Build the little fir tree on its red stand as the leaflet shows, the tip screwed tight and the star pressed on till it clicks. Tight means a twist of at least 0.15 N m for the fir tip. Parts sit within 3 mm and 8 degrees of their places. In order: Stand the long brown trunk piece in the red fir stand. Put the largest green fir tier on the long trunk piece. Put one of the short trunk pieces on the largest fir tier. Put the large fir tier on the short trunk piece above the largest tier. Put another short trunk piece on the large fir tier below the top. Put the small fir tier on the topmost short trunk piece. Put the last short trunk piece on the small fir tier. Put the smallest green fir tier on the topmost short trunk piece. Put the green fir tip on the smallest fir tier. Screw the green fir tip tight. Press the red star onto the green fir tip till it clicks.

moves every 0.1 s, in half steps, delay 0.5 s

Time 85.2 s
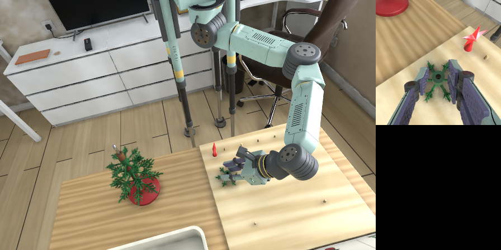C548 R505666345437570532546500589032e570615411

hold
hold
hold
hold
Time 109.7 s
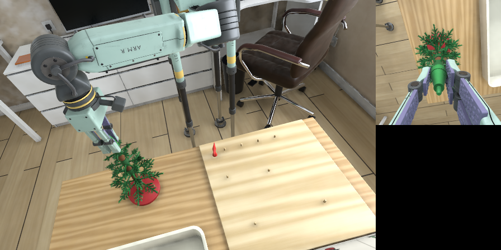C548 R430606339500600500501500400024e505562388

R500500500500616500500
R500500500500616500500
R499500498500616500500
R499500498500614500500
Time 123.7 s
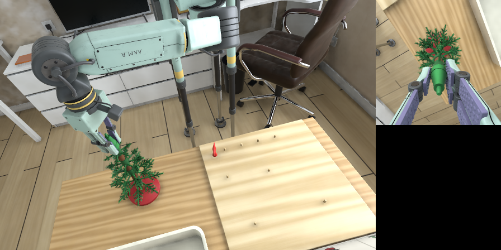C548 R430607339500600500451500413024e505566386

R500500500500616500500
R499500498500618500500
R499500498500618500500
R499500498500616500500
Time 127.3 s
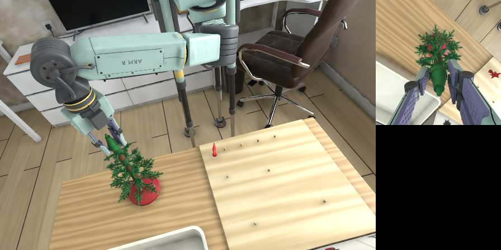C548 R430607339501600500546499589032e504572383

R500500500500382500500
R500500500500384500500
R502500499500386500500
R502500499500384500500e501496502
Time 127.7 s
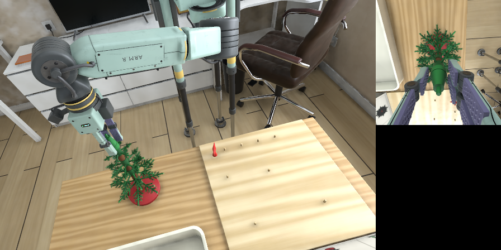C548 R430607339500600500467500594032e505569385

R500498500500386500500
R500502500501386502500e501496502
R499500503500382500500e502502499
R501500502500382500500
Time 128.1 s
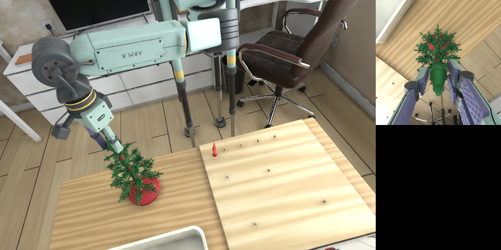C548 R430607339500600500407500538032e505565386

R498500501500386500500e499502498
R500500500500386500500e499504498
R500500500501384502500
R500500500500392500500
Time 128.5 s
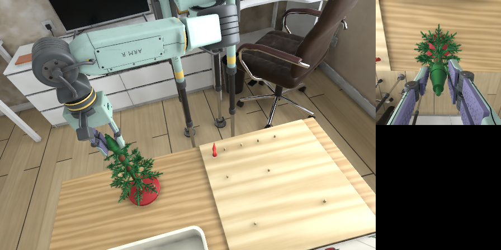C548 R430607339500600500410500457032e505565387

R500500500500432500500
R498500501500474500500
hold
R500500500500500500468
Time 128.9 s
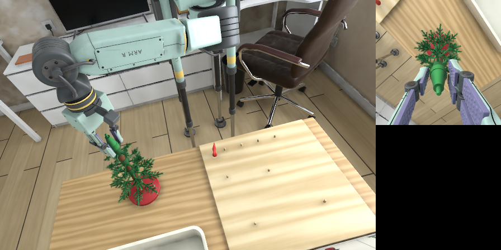C548 R430607339500600500471500404032e505564387

hold
hold
hold
hold
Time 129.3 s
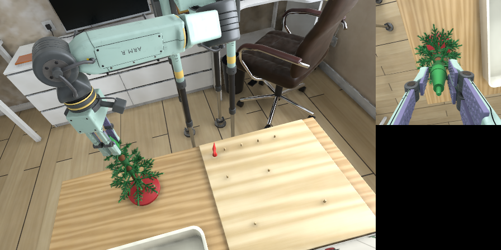C548 R430607339500600500501500400032e505563388

hold
hold
hold
hold
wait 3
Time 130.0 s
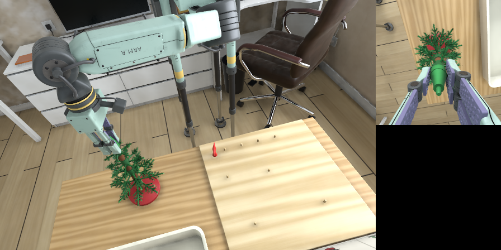C548 R430607339500600500501500400024e505563388

R500500500500546500500
R500500500500592500500
R500500500500614500500
R500500500500616500500
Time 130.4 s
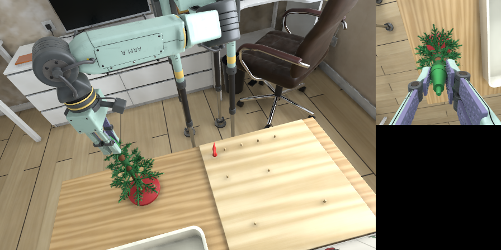C548 R430607339500600500501500400024e505563388

R500500500500614500500
R500500500500616500500
R499500498500618500500
R499500498500616500500
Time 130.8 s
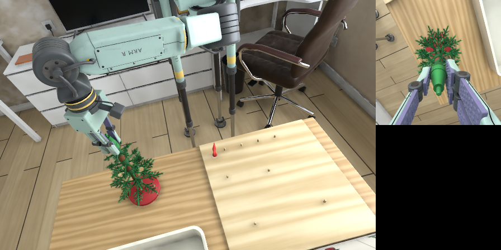C548 R430607339500600500460500408024e505565386

R499500498500614500500
R500502500500616500500
R500504500498616501500
R499504498500616500500
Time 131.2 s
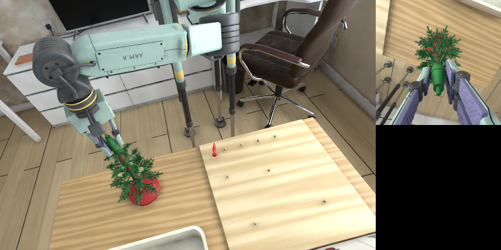C548 R430607339500600500403500478024e505569385

R499506498500618500500
R499508498500616500500
R499508498500614500500
R499510498500614500500
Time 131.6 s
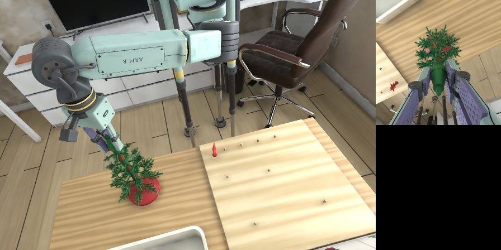C548 R430607339500600500412500548024e505572383

R497510499500616500500e502504499
R497510499500618500500e503500501
R497512499500616500500
R498512501498616501500
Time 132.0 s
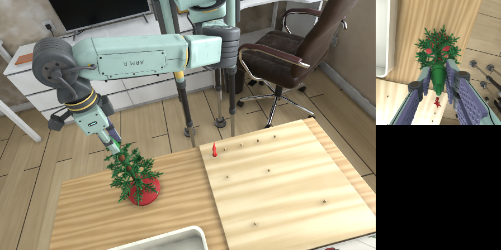C548 R430607339500600500476500597024e504575382

R498512501498616501500
R498512501500618500500e505496502
R498512501500620500500e505494502
R500512500500618500500
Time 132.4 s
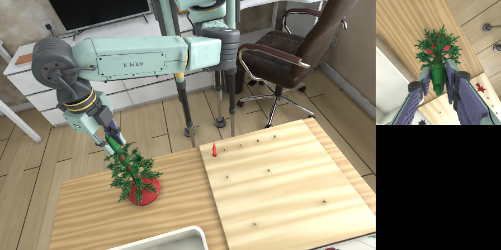C548 R430607339500600500556500583024e504575382

R500512500500620500500
R500512500500610500500
R500512500499572498500
R498512501501532497500
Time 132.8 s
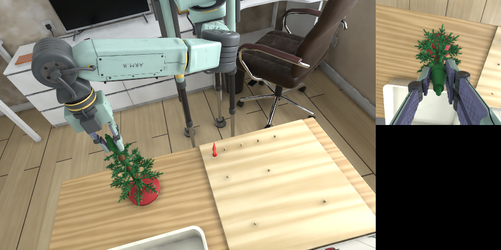C548 R430607339500600500600500506024e504575382

R500512500502508499500
hold
hold
R500506500
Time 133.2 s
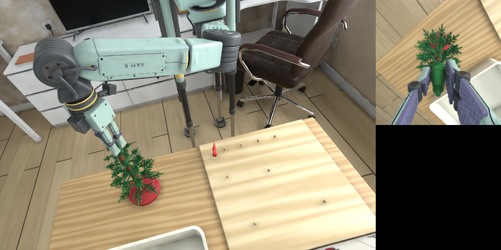C548 R430607339499600499581500442024e504577382

R500502500502500499515
R500502500500500500510
hold
R500500500
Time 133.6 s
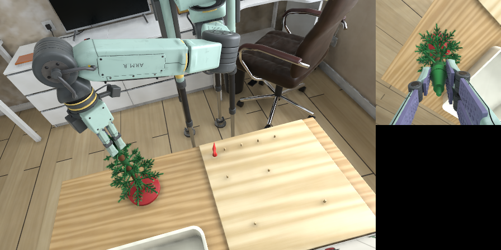C548 R430607339500600499578500437024e504577381

hold
hold
hold
R508492510
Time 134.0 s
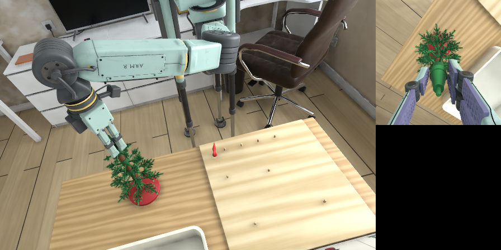C548 R430608339500600499577500437034e504577382

R517484521
R535474542502500499500
R550474558504496499500
R565482569505490496500e578470524
R573498568509484495506e582470529
R586516557512480493500
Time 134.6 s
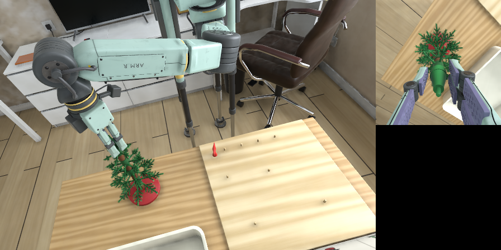C548 R431606340500600499577500437034e506576382

R597536542514478492500
R598550527514476492500e582520524
R598560521514476492500e583504537
R594568516514476492500e574504538
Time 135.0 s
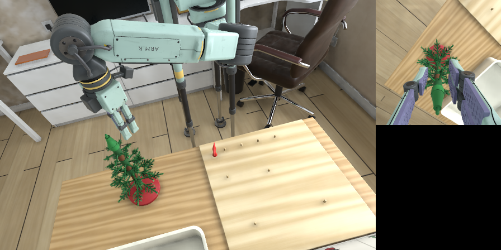C548 R442602352501600501580499440034e521571386

R589576513515476494500e570524531
R580582513516476496500e563540525
R574586510515476494500e554538524
R570592510515476494500e548516531
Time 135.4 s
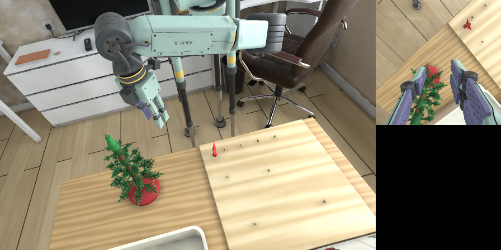C548 R461610360505599510589500454040e539574392

R563592508514478497500e540514527
R552586508512478498500
R543580507510480498500
R527558505506488500500
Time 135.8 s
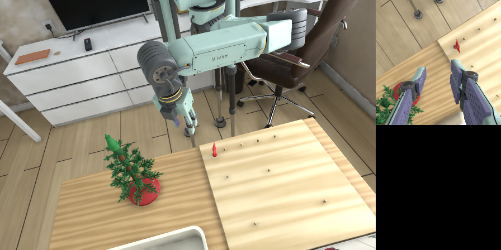C548 R479626363506598521595500470040e553580398

R516536503504492499500
R507516502
hold
hold
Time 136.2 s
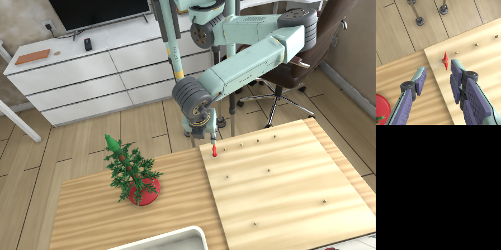C548 R492647365504595532599500487040e560585403

hold
R500510506500500500488
R501524513
R501544515
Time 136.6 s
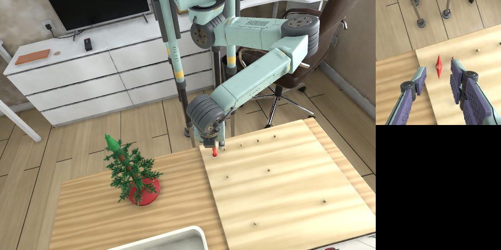C548 R494651366503594534600500491040e561588403

R501556513
R501552508
R501538504
R500526500
R500520500
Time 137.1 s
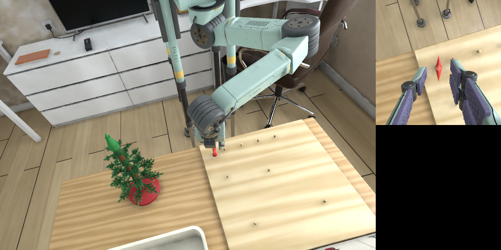C548 R495655367503594534600500491032e563590404

R500510500
R500504500
hold
R500500500500500500472
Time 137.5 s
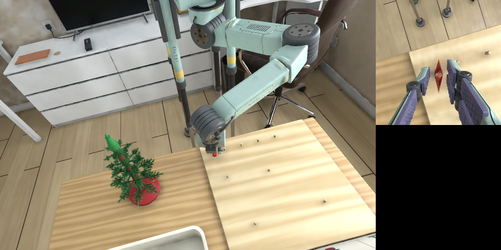C548 R495664369503594534600500491028e563595403

hold
hold
hold
hold
hold
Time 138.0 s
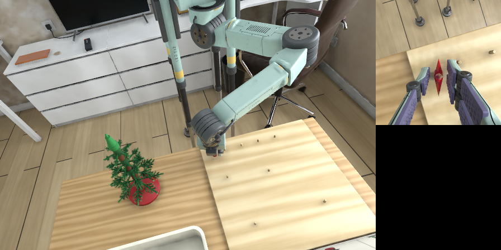C548 R495666369503594534600500491027e563595403

hold
hold
hold
hold
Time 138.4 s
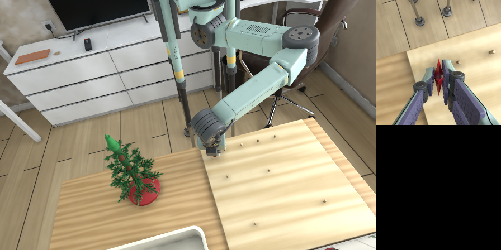C548 R495666369503594534600500491012e563595403

R500486500
R500470500
R500446500
R500430500
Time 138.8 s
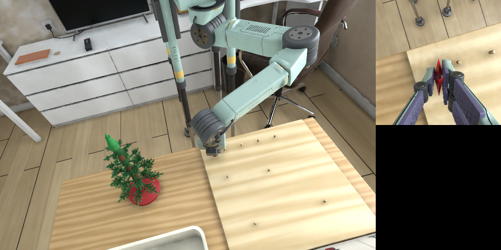C548 R495666369503594534600500491011e563595403

R500436500
R500454500e495470504
R500476500
hold
hold
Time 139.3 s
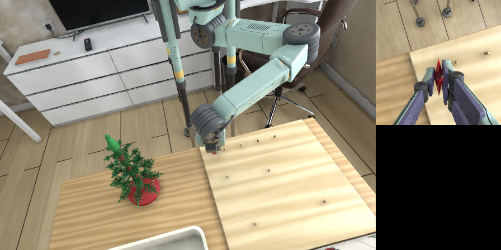C548 R495658369503594533600500491011e563590404

hold
hold
R497494499500496500500
R492484497500490500500
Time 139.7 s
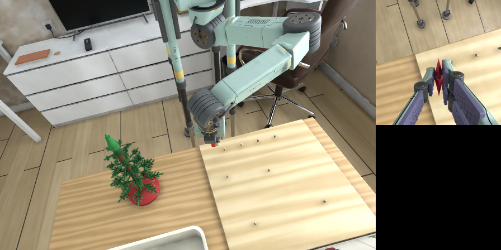C548 R495650369503594534600500491011e563586405

R485466493500482500500
R479452491500474500500
R474440488500466500500
R469434486500462500500
R465434486501462502500
